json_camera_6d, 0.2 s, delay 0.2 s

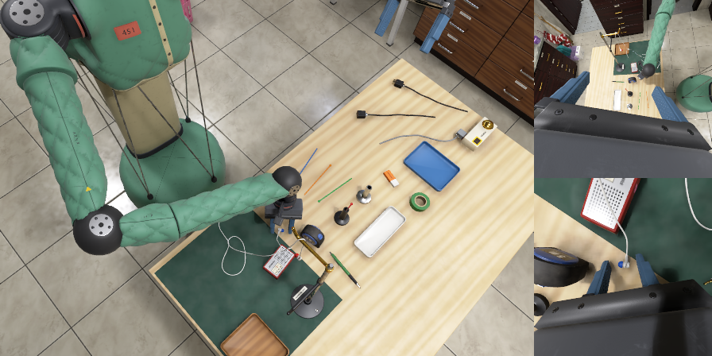R 46 161 1346, -4 73 69, -100 -3 -3, 44. L 276 -286 870, -40 86 31, -56 -50 66, 110. Camera 1292, 4 -44 -90
{"right": {"position": [0.046, 0.161, 1.346], "rotation": [-0.004, 0.688, -0.726, -0.999, -0.033, -0.026], "gripper": 0.044}, "left": {"position": [0.276, -0.286, 0.870], "rotation": [-0.723, -0.093, -0.684, -0.560, -0.500, 0.660], "gripper": 0.110}}

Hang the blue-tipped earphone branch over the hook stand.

{"right": {"position": [0.046, 0.162, 1.347], "rotation": [-0.003, 0.688, -0.726, -0.999, -0.034, -0.028], "gripper": 0.005}, "left": {"position": [0.276, -0.285, 0.870], "rotation": [-0.723, -0.094, -0.685, -0.560, -0.501, 0.660], "gripper": 0.110}}
